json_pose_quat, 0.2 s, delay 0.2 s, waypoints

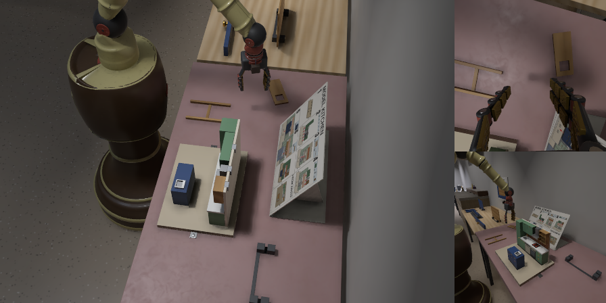R 568 -151 140, 2 13 -99, 99 11 3, 80. Base. Camera 476 -1524 1511, -1 61 -79, 100 -2 -2
{"arm": {"position": [0.568, -0.151, 0.140], "rotation": [0.037, -0.666, -0.743, -0.053], "gripper": 0.080}, "base": [0.000, 0.000, 0.000]}

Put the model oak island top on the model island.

{"arm": {"position": [0.643, -0.085, 0.108], "rotation": [0.012, -0.645, -0.764, -0.023]}}
